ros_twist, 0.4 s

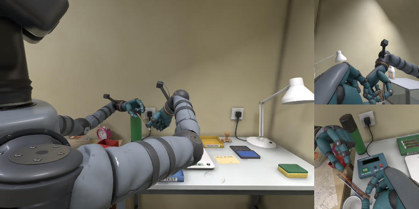R 487 120 228, -58 48 -65, 80 50 -33, 4, tips 17 33 107, 19 59 108, 6 45 64, -10 42 57, -21 41 52. L 505 199 277, -25 -86 -44, -59 49 -64, 14, tips 15 -26 124, 15 -67 126, 6 -44 74, -10 -40 66, -21 -39 60. Camera 54 -381 471, 69 70 -20, 71 -70 0

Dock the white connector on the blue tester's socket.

right_twist: {linear: {x: 0.000, y: 0.000, z: 0.000}, angular: {x: 0.00, y: 0.00, z: 0.00}}
right_gripper: {position: 0.000}
right_thumb: {thumb_x: 0.000, thumb_y: 0.000, thumb_z: 0.000}
right_index: {index_x: 0.000, index_y: 0.000, index_z: 0.000}
right_middle: {middle_x: 0.000, middle_y: 0.000, middle_z: 0.000}
right_ring: {ring_x: 0.000, ring_y: 0.000, ring_z: 0.000}
right_little: {little_x: 0.000, little_y: 0.000, little_z: 0.000}
left_twist: {linear: {x: -0.026, y: -0.101, z: -0.051}, angular: {x: -0.16, y: -0.04, z: 0.04}}
left_gripper: {position: 0.014}
left_thumb: {thumb_x: 0.000, thumb_y: 0.000, thumb_z: 0.000}
left_index: {index_x: 0.000, index_y: 0.000, index_z: 0.000}
left_middle: {middle_x: 0.000, middle_y: 0.000, middle_z: 0.000}
left_ring: {ring_x: 0.000, ring_y: 0.000, ring_z: 0.000}
left_little: {little_x: 0.000, little_y: 0.000, little_z: 0.000}
